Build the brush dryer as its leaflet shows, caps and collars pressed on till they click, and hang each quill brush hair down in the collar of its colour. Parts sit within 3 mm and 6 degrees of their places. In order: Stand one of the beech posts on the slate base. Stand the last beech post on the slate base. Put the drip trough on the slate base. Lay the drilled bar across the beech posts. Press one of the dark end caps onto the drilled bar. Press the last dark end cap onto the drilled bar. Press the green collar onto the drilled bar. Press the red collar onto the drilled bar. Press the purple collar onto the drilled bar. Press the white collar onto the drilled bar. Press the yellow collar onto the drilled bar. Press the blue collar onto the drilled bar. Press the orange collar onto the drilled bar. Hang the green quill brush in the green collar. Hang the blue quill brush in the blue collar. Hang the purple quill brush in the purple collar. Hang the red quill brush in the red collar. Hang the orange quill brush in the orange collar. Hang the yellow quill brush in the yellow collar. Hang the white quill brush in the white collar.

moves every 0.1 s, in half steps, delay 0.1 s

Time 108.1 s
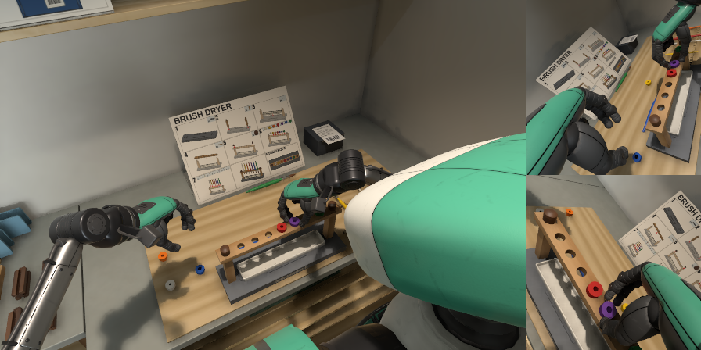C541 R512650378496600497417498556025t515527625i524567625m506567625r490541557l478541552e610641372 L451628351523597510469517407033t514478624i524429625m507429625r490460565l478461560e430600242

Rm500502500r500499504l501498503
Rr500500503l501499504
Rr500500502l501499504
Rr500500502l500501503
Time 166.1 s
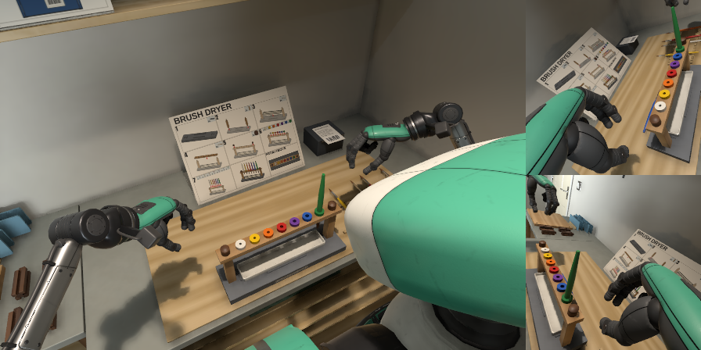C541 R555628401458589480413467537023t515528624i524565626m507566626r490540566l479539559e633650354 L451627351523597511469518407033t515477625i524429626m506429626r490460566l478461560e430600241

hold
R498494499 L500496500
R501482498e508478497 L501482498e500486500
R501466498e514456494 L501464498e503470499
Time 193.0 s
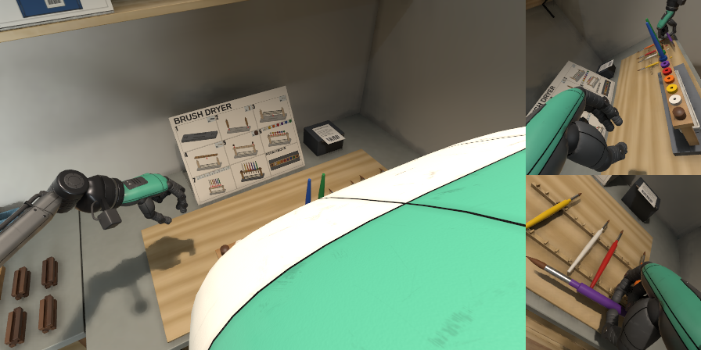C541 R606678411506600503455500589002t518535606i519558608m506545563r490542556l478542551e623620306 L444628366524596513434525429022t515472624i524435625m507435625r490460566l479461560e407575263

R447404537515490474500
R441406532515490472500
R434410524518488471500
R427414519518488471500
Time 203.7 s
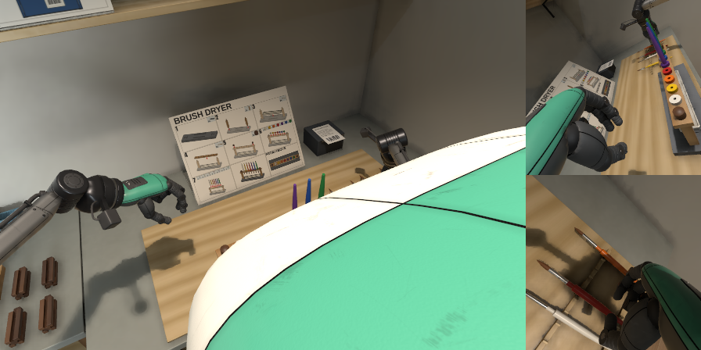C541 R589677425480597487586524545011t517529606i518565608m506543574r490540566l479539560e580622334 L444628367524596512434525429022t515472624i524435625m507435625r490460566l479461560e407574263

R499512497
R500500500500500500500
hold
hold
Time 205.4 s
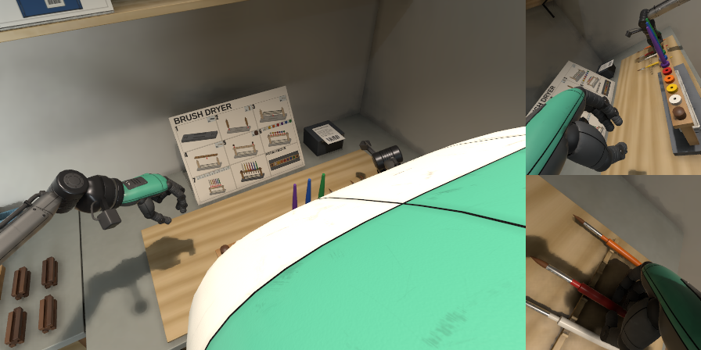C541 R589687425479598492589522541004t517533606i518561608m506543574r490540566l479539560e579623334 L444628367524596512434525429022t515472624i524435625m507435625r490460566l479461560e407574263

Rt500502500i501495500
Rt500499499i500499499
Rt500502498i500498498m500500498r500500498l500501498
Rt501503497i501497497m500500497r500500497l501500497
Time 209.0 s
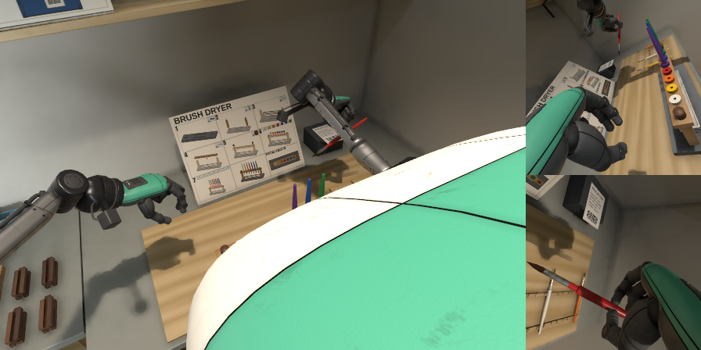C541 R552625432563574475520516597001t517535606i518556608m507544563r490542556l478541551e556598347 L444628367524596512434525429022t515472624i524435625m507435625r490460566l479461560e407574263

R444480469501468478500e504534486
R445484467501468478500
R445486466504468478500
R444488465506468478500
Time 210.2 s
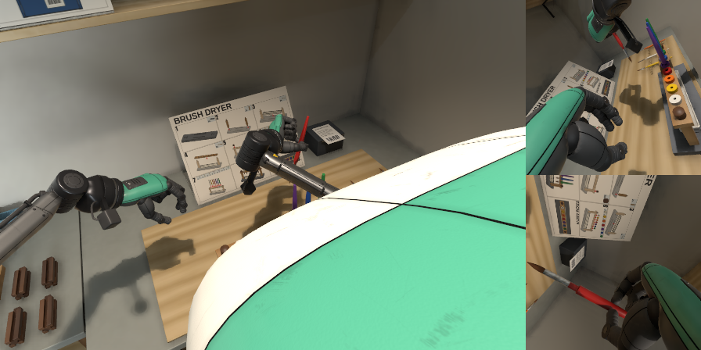C541 R519615412585536538457507590001t517535606i518556608m507544563r490542556l478541551e560617337 L444628367524596512434525429022t515472624i524435625m507435625r490460566l479461560e407574263

R452494442514468484500
R456496438516468485500e526514492
R460498430518468486500
R468500423518468486500
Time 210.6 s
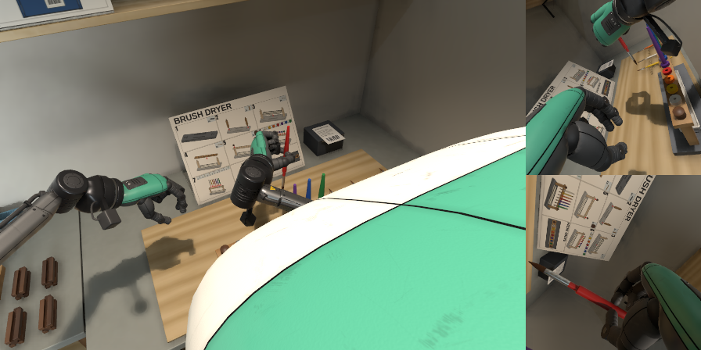C541 R508614400577521560438504578002t518534607i519556608m507545562r490543556l478541551e565621335 L444628366524596512434525429022t515472624i524435625m507435625r490460566l479461560e407574263

R480506416519468487500
R497510408520468490500
R508518417517472492500
R515522441511480494500
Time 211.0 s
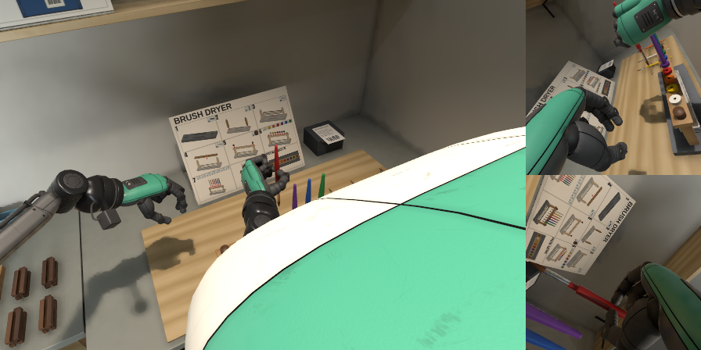C541 R503614384562506579421500562002t518534607i519556608m507545562r490543556l478541551e574625332 L443628367524596512434526429022t515472624i524435625m507435625r490460566l479461560e407574263

R513520468508490497500
R506512487
R501504498501500498500
hold
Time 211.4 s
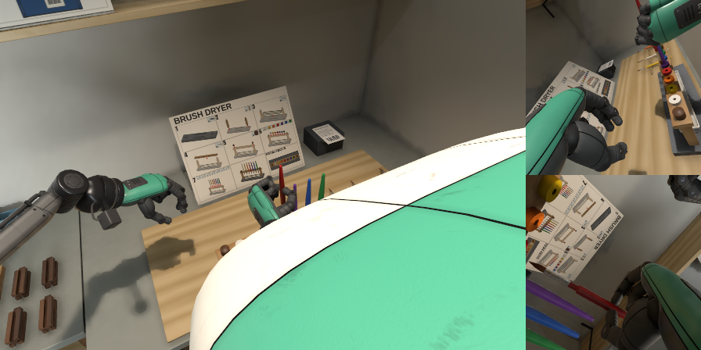C541 R505618376553499585415499553002t518534607i519556608m507545562r490543556l478541551e582627329 L444628366524596512434525429022t515472624i524435625m507435625r490460566l479461560e407574263

hold
R502498501497502501500
R499500502494502504500e497496505
R497500501491500505500
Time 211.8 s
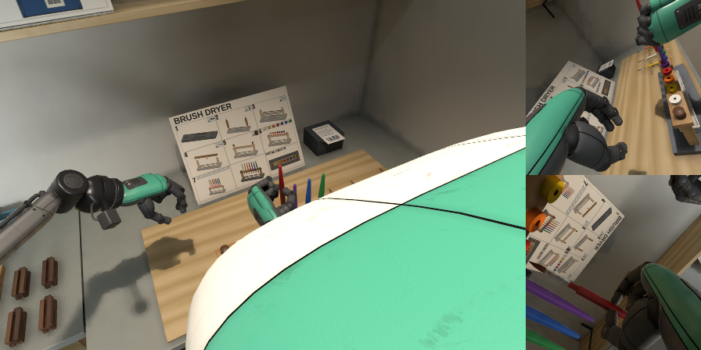C541 R505618376554500584416500554002t518534607i519556608m507545562r490543556l478541551e582627329 L444628366524596513434525429022t515472624i524435625m507435625r490460566l479461560e407574263

R497500501490500507500
R500500500491500505500
R500498500494500504500
hold
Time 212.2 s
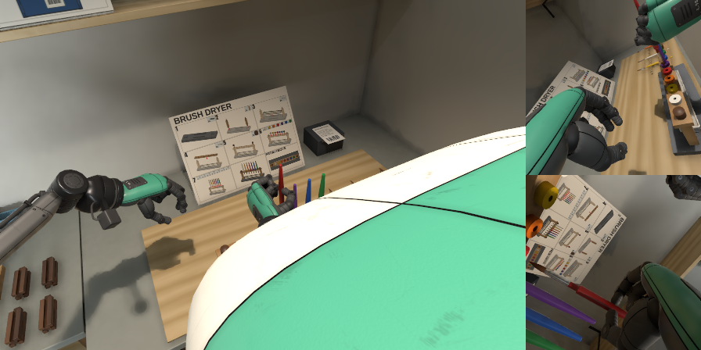C541 R504618376554507584416500554002t518534607i519556608m507545562r490543556l478541551e581626330 L444628367524596512434525429022t515472624i524435625m507435625r490460566l479461560e407574263

hold
R500500500
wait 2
R500504500
R500508500
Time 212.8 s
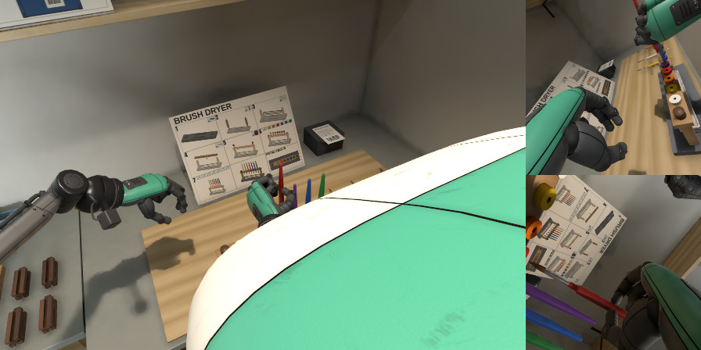C541 R504618376554508584416500554002t518534607i519556608m507545562r490543556l478541551e581626330 L444628366524596512434525429022t515472624i524435625m507435625r490460566l479461560e407574263

R500516500
R501522498
R503530499
R502534501
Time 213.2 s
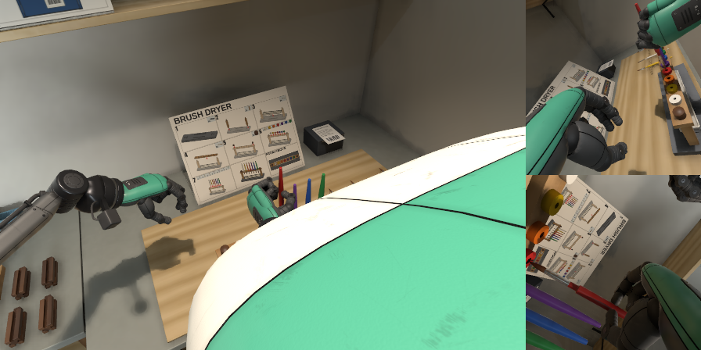C541 R504621376554508584416500554002t518534607i519556608m507545562r490543556l478541551e581627329 L444628366524596512434525429022t515472624i524435625m507435625r490460566l479461560e407574263

R500540500
R500546500
R500550500499500502500
R500544500
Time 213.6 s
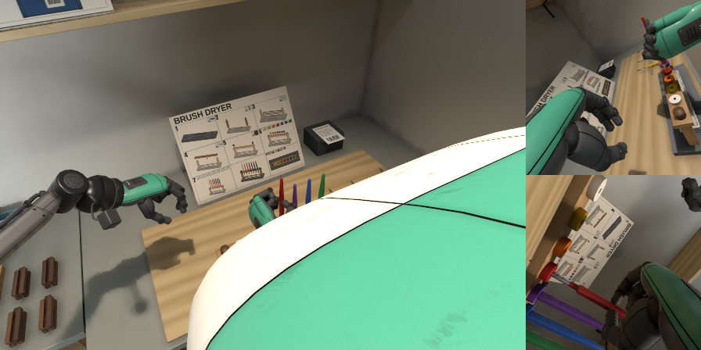C541 R504629376554508584416500554002t518534607i519556608m507545562r490543556l478541551e582629327 L444628366524596513434525429022t515472624i524435625m507435625r490460566l479461560e407574263

R500534500
R500524500
R500512500
hold
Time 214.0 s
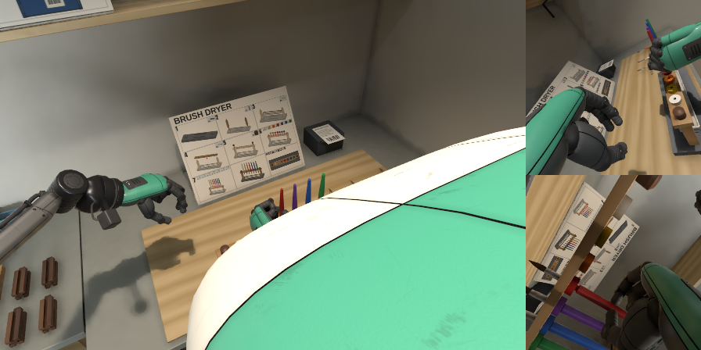C541 R504637376554509584416499554002t518534607i519556608m507545562r490543556l478541551e583630325 L444628366524596513434525429022t515472624i524435625m507435625r490460566l479461560e407574263

hold
R500500500t500503499i500497499
R500498500t501500500i500499500
Rt500499500i500501500
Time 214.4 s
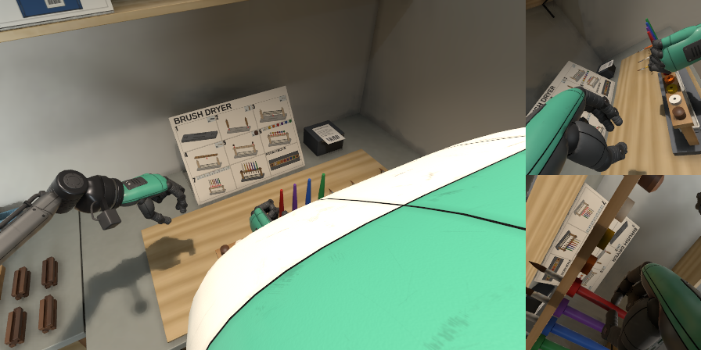C541 R504637376554509584416499554002t517534607i518556609m507545562r490543556l478541551e583630325 L444628366524596513434525429022t515472624i524435625m507435625r490460566l479461560e407574263

R499498497t500498500i500502500
R491496482t500497499i500503499
R486496465t500497500i500503499e481506498
R500498443t500495500i499507500m500499504r500500503l500500502
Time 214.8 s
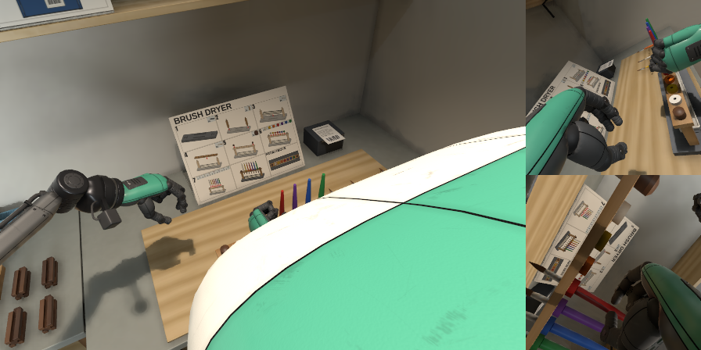C541 R503637374554509584416499554006t518531606i518558608m507545562r490543556l478541551e582631324 L444628367524596512434525429022t515472624i524435625m507435625r490460566l479461560e407574263

R526502430t500498500i499506500m500498507r500499503l500499503
R563510432m500499508r500498507l501498506
R589516447t500501500m500499507r500499504
R607522470m500500505r500499503l500500503
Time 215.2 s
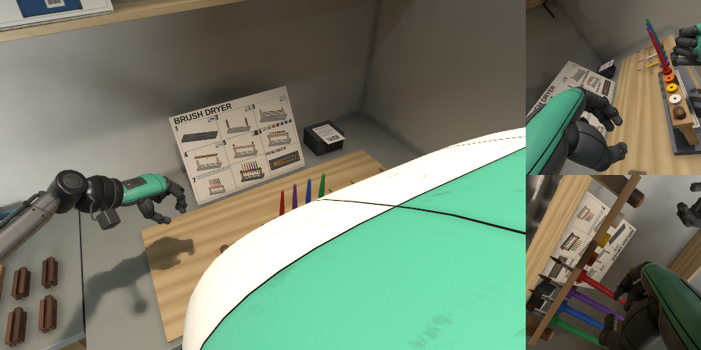C541 R511638361553509584415499553011t518529606i517565608m507544570r490541561l479540556e586633321 L443628366524596513434526429022t515472624i524435625m507435625r490460566l479461560e407574263

R612528493r500500502l500500502e604460491
R611530512r500500502e603444497
R607530526500504500500r500500502e592438497
R596528532496512505500r500500502l500500501
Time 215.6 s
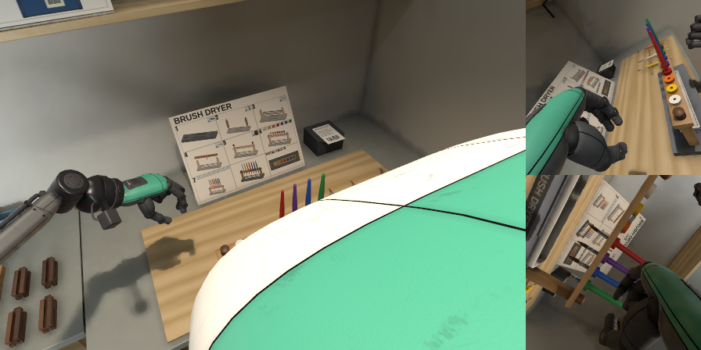C541 R533644360553509584416499554010t518529607i517565608m507543574r490541564l478539558e607625319 L444628366524596513434526429022t515472624i524435625m507435625r490460566l479461560e407574263

R586524534490522511500
R575520533486528516500
R568516534484532519500r500500501
R561514535486532520500
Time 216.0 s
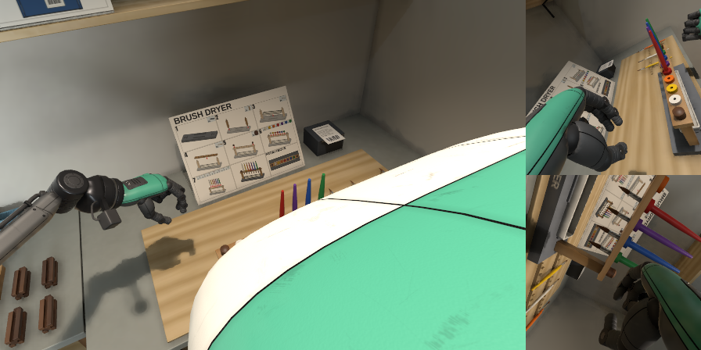C541 R551649367564520574425497566011t518529607i517565608m507543574r490541565l478540559e619616318 L444628366524596513434525429022t515472624i524435625m507435625r490460566l479461560e407574263

R555514533488532521500
R554514532490532522500
R551514533490532522500
R550512534492532523500e508482506
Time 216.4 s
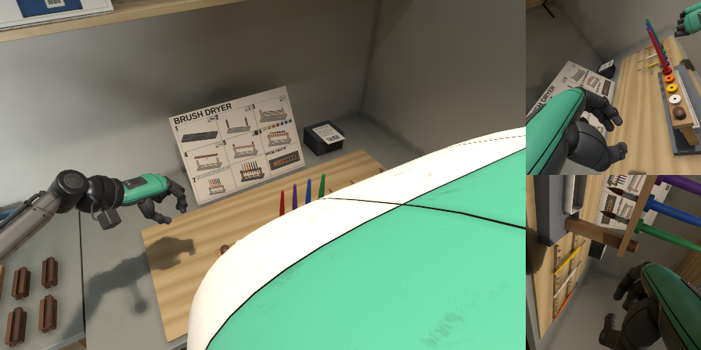C541 R563653373575536556442493581011t518529607i517565608m507543574r490540566l478540559e622613318 L444628366524596513434525429022t515472624i524435625m507435625r490460566l479461560e407574263

R548512534493532523500e508484506
R548510534493530523500e509484504
R547512531493530523500e510486502
R546510533497532525500
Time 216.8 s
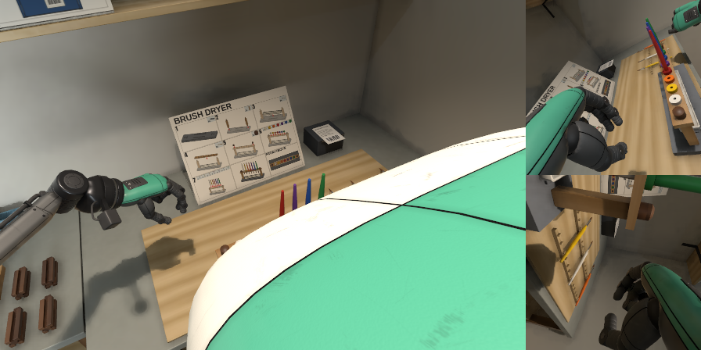C541 R573656380578551537463490592011t518529607i517565608m507543574r490541566l478540559e623610319 L444628367524596512434525429022t515472624i524435625m507435625r490460566l479461560e407574263

R545510532500532524500
R545512532500530524500
R545512532500530524500
R546512535502530523500
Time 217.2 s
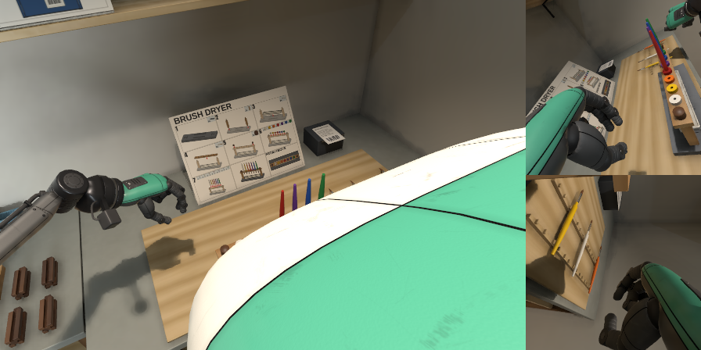C541 R582659386574565519487487598011t518529607i517565608m507543574r490541566l478540559e625607319 L444628366524596513434525429022t515472624i524435625m507435625r490460566l479461560e407574263

R544512534504532524500
R544512534504532524500
R544512534507530523500
R543512536507530523500
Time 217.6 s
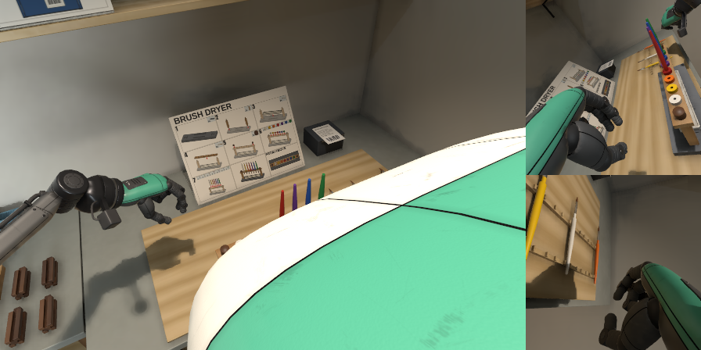C541 R591662392565576505512484598011t518529607i517565608m507543574r490541566l478540559e625607319 L444628366524596513434525429022t515472624i524435625m507435625r490460566l479461560e407574263

R540514537510530522500
R540514537510530522500
R542514537512532521500
R541514539512532521500
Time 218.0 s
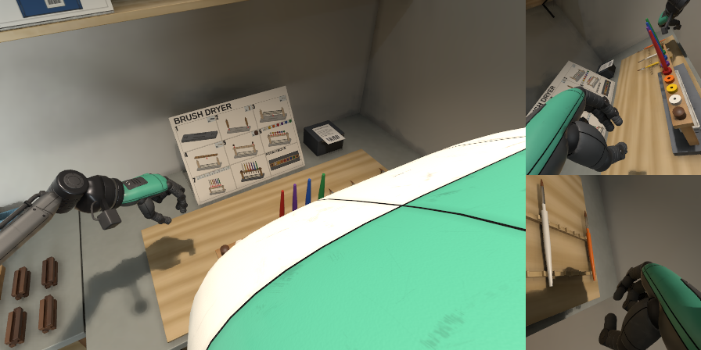C541 R599666399552586497535482592011t518529607i517565608m507543574r490541566l478540559e625608319 L444628366524596513434525429022t515472624i524435625m507435625r490460566l479461560e407574263

R540516543515530520500e485510508
R537516544516530518500
R536516546517530517500
R533518548517530517500
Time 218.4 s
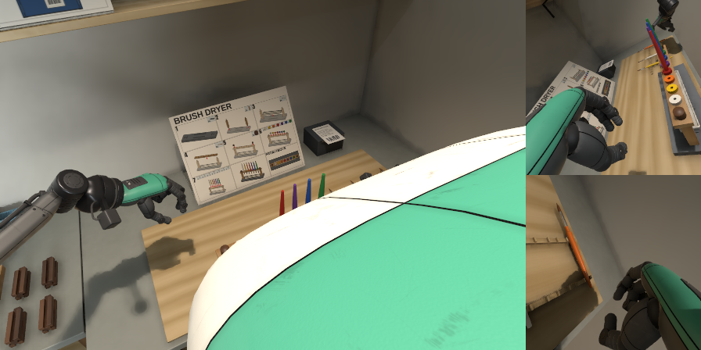C541 R607669408538592496557480579011t518529607i517565608m507543574r490541566l478540559e621610320 L444628366524596513434525429022t515472624i524435625m507435625r490460566l479461560e407574263

R530518554518532517500
R526522558519532516500
R519522564522530515500
R508522568523530513500
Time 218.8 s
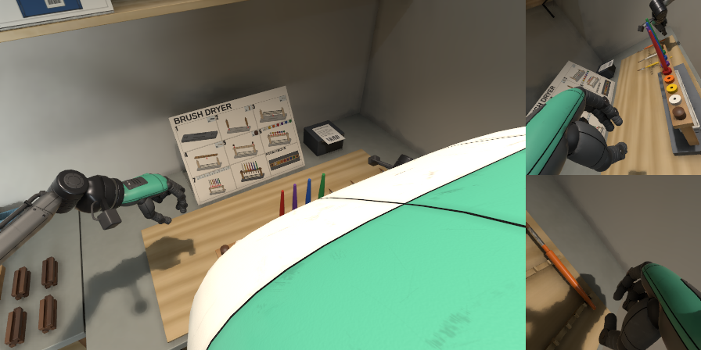C541 R612674419526597500576480562010t518529607i517565608m507543574r490541566l478540559e613615325 L444628366524596513434525429022t515472624i524435625m507435625r490460566l479461560e407574263

R497522567522530510500
R489524552517522506500
R488524534512514503500
R492516516506508501500
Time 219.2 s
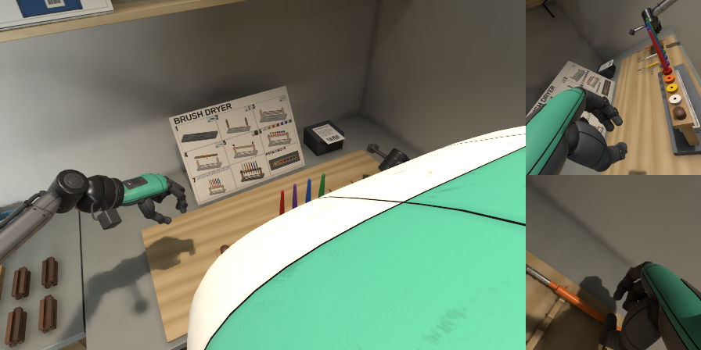C541 R611680432520598508587479544010t518529607i517565608m507543574r490541566l478540559e597616334 L444628367524596512434525429022t515472624i524435625m507435625r490460566l479461560e407574263

hold
hold
hold
R500514500503500499500
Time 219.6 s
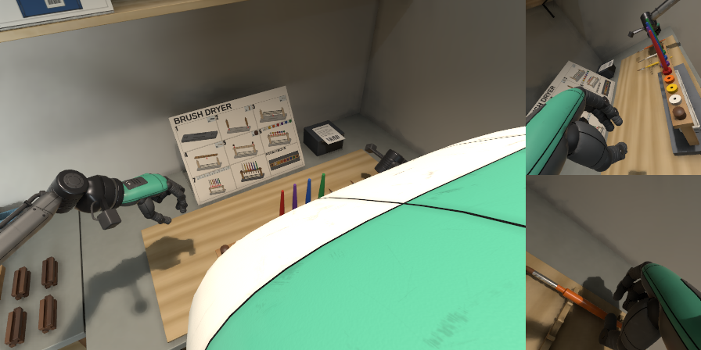C541 R611681433520598509588478542010t518529607i517565608m507543574r490541566l478540559e592616336 L444628366524596513434525429022t515472624i524435625m507435625r490460566l479461560e407574263

R498528499
R496534498503500499500
R498526499
R498516499
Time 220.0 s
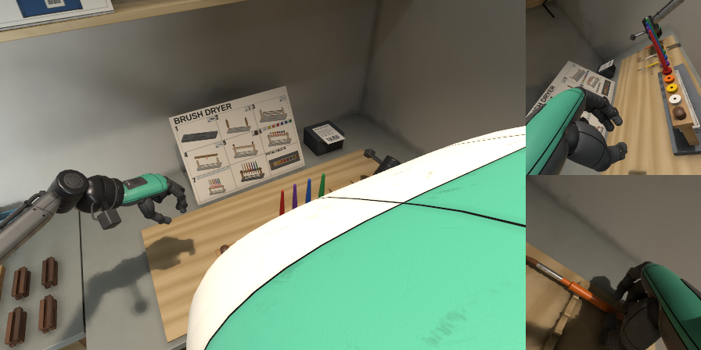C541 R610686433520597510588477541010t518529607i517565608m507543574r490541566l478540559e590616337 L444628367524596512434525429022t515472624i524435625m507435625r490460566l479461560e407574263

hold
hold
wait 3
R503500499
hold
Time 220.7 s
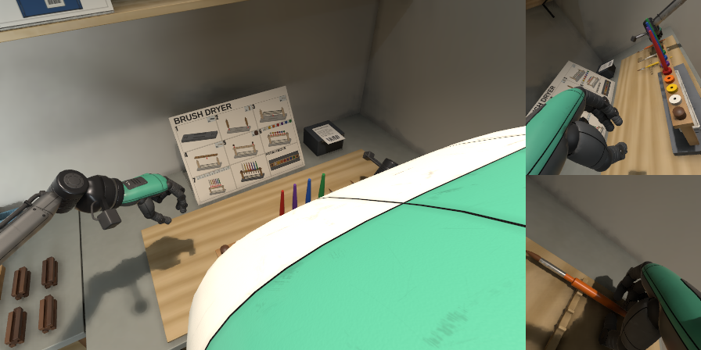C541 R610687433520597511588477541010t518529607i517565608m507543574r490541566l478540559e588616337 L444628367524596512434525429022t515472624i524435625m507435625r490460566l479461560e407574263

hold
R500500500
hold
Rt500503500i500497500
Rt500505500i501495500
Ri501495500
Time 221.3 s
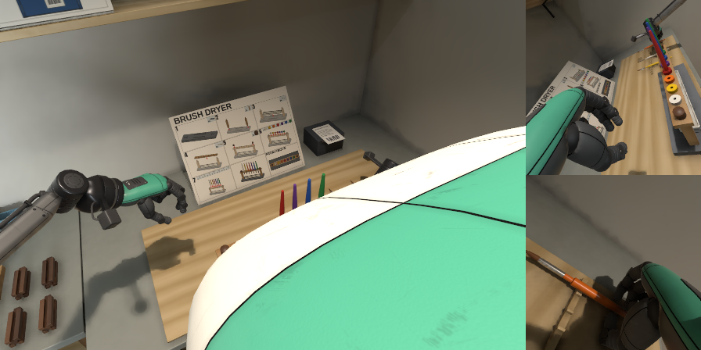C541 R610688433520597511588477541008t518530607i518564608m507543574r490541566l478540559e588616337 L444628367524596512434525429022t515472624i524435625m507435625r490460566l479461560e407574263

Ri501495500
Ri500495500
Rt500501500i500495500
Rt500502500i500499500
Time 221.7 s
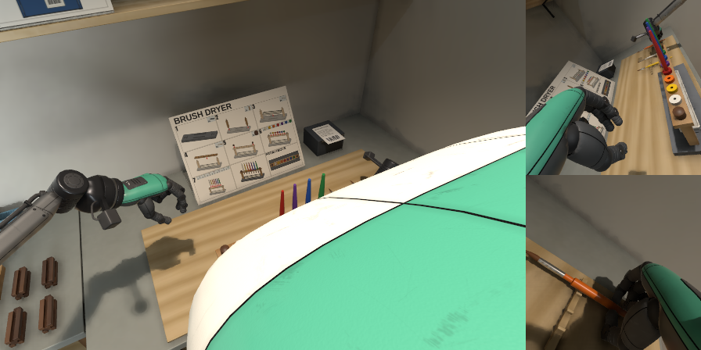C541 R610688433520597511588477541002t518534607i518558608m507543574r490541566l478540559e588616337 L444628366524596512434525429022t515472624i524435625m507435625r490460566l479461560e407574263

Rt500500499i500498499
Rt501502498i501496497m500500498r500500497l501500498
Rt500503498i501495497m500500497
R500498500t500505498i501495498m500500497r500500497l501500497
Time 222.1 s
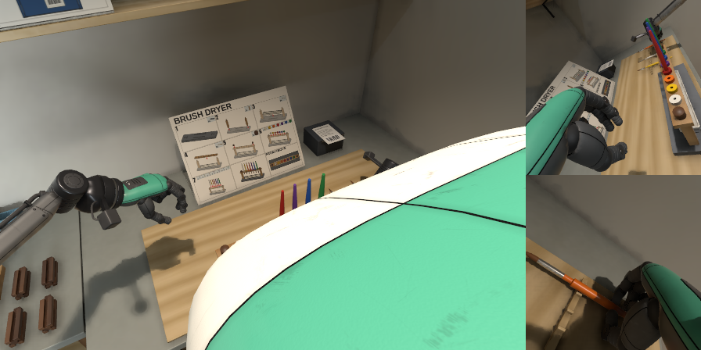C541 R610688433520597511588477541001t518534606i519556608m507543573r490541565l479540558e588616337 L444628366524596512434525429022t515472624i524435625m507435625r490460566l479461560e407574263

R500492500m500500497r500500497
R500484500m500500497l501500498
R501480498m500500497r500500497l500500498
R501480498t501505498m500500497r500500497l500500498
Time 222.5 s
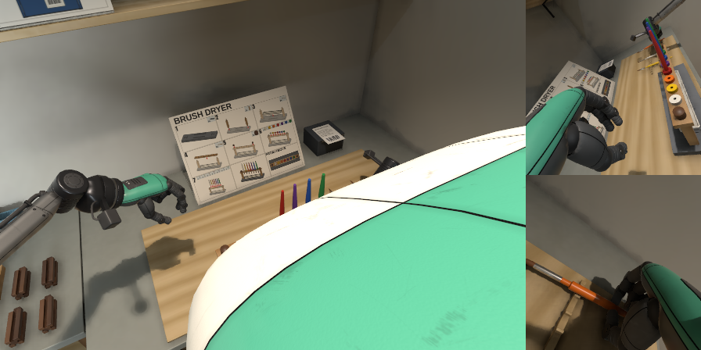C541 R610686433520597511588477541000t517534606i519556608m507544569r490540561l479540555e589616337 L444628367524596512434525429022t515472624i524435625m507435625r490460566l479461560e407574263

R500486500
Rm500500497r500501497l500501498
hold
hold
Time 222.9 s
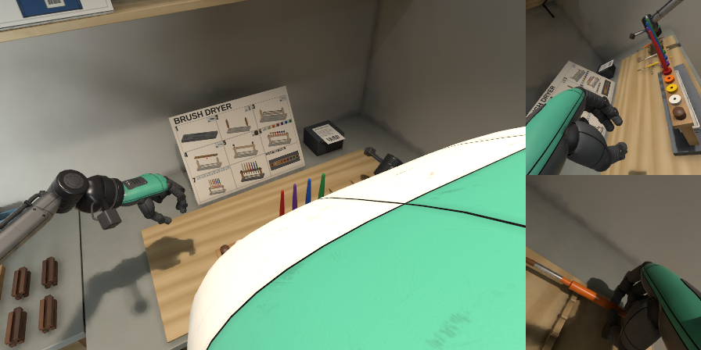C541 R610683433520597511588477541000t518535606i519556608m507544565r490541558l479540553e591616336 L444628366524596512434525429022t515472624i524435625m507435625r490460566l479461560e407574263

R509486480495492497500i501495498m500501498r500501499l500501498
R517472459487482494500
R520464443481474489500e596502450
R512464437479472488500r499501499e593488453
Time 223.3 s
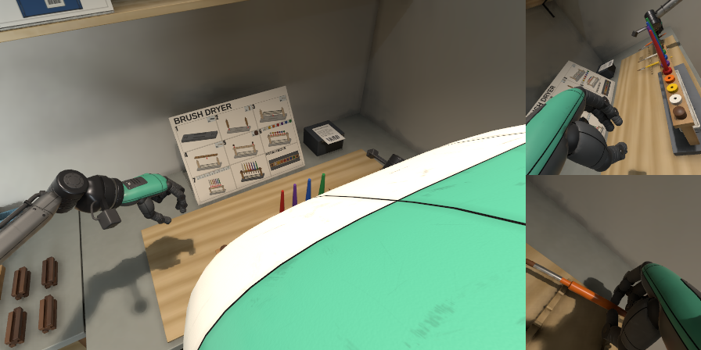C541 R612680428523597507584477549000t518535606i519555608m507545563r490542557l478541551e599618332 L443628367524596512434525429022t515472624i524435625m507435625r490460566l479461560e407574263

R502464435478470485500
R491462438477470483500
R482464445477470483500
R475466451480470482500
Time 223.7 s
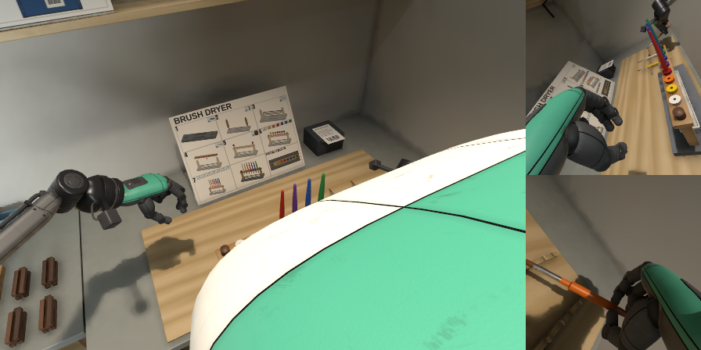C541 R613672415533594499569476569000t518535606i519555608m507545563r490542556l478541551e615615323 L444628366524596512434525429022t515472624i524435625m507435625r490460566l479461560e407574263

R470468455480470482500
R465470457481470480500
R460472463482470478500
R455474468483470479500
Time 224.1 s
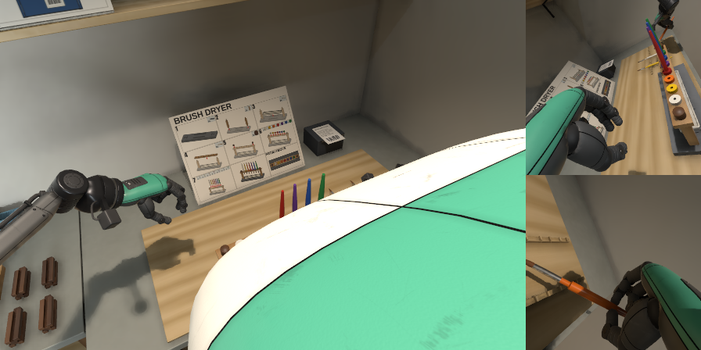C541 R607666406546589496549478584000t518535606i519555608m507545563r490542556l478541551e622609320 L444628366524596512434525429022t515472624i524435625m507435625r490460566l479461560e407574263

R454474472486470478500
R453476473487470476500
R452478475489470477500
R451480477489470477500
